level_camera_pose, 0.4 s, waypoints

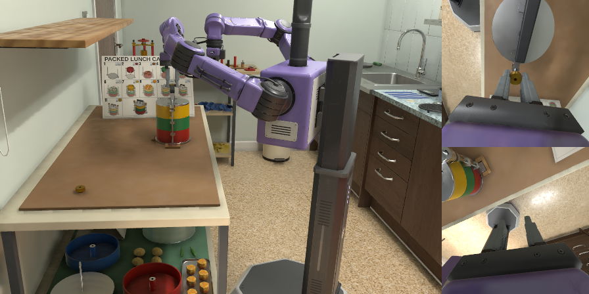R -23 305 1747, -1 100 -1, 13 1 99, 39. L -184 320 1663, 0 100 0, -99 0 -11, 25. Base. Camera 536, 1 33 94, 100 -2 0
R494576687499600499513501599039 L454580666500600500401500489025 B500500500

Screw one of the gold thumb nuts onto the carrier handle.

L454586666500600500401500489000
